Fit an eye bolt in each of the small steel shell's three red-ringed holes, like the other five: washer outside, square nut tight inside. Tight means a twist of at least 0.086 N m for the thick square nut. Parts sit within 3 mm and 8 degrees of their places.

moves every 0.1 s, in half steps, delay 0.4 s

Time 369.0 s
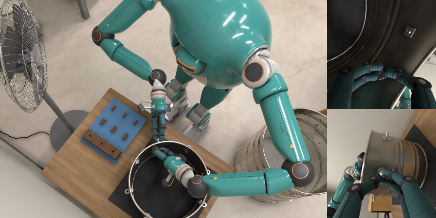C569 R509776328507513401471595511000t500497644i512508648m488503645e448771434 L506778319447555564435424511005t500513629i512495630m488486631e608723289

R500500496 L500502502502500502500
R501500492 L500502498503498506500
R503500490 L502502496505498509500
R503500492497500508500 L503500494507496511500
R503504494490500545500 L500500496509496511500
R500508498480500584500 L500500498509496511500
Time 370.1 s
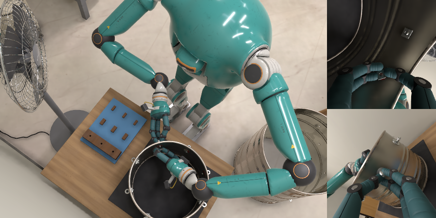C569 R509777326503503400427568500000t500497644i512508648m488503645e448769429 L506777318439543566444417502005t500513630i512495630m488486631e612727290

R490504495474500606500e486462475
R488502495474500606500e484456474
R488500495476502606500e484452476
R490496495475502608500e482448478
R490494495476502606500e482444478
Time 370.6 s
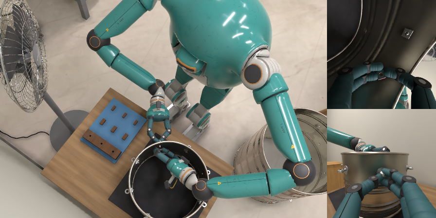C569 R508779326510484402403474495000t500497644i512508648m488503645e444760422 L506777318439543566444417502005t500513630i512495630m488486631e612727290

R490492495474500606500e484440478
R492490495473500608500e484434480
R494488495476502606500e486432481
R496488496479502596500e490436483 L500502502
R498492496489500549500 L500500504
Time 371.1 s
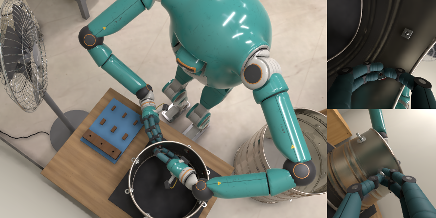C569 R506778325529480407470405511000t500497644i512508648m488502645e440746416 L506777318439543566444417502005t500513630i512495630m488486631e612727290

R500498498500500498500 L500500504
R502500498504500476500
R502500498504500478500
R502500498503500488500
hold
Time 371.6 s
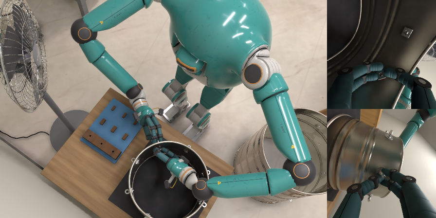C569 R505777325539487409527407525000t500496644i512508647m488502645e438735413 L506778318439543566444417502005t500513630i512495630m488486631e612727290

hold
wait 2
L500500502
L500500504
L500500504
R500500500501500494500 L499500506
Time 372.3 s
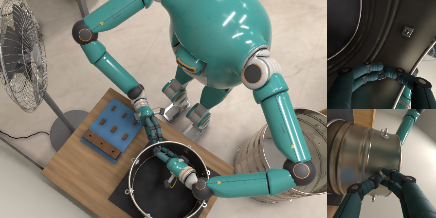C569 R505777325537486408518404522000t500496644i512508647m488502645e438737414 L506777318439543566444417502005t500513630i512495630m488486631e612727290

R502502500507500469500
R504504500514500441500e507534507
R504506500517500429500 L497500508
R504504500517500427500
R506504501517500425500e513542511 Lt500497499
